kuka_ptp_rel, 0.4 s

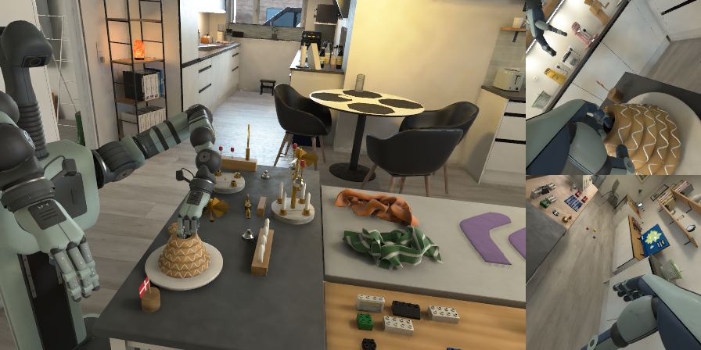R joints 151 27 59 87 71 -22 -32, 532 -178 245, 0 0 -100, 100 0 0, 81, tips 13 -10 103, 18 89 104, 3 90 105, -11 90 102. L joints 142 62 53 121 41 -29 -86, 420 171 82, 3 -8 -100, -35 93 -9, 18, tips 13 -18 90, 14 -60 91, 6 -37 58, -8 -34 53. Torso joints 567. Base. Camera 990 -383 616, -49 77 -41, 83 56 6

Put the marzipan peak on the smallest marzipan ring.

L: PTP_REL {A1 5.48, A2 -0.33, A3 0.83, A4 -1.87, A5 4.25, A6 -8.81, A7 -2.18}
L: GRIP(18.5)
L: SET_middle({middle_x 0.0, middle_y -0.3, middle_z 1.7})
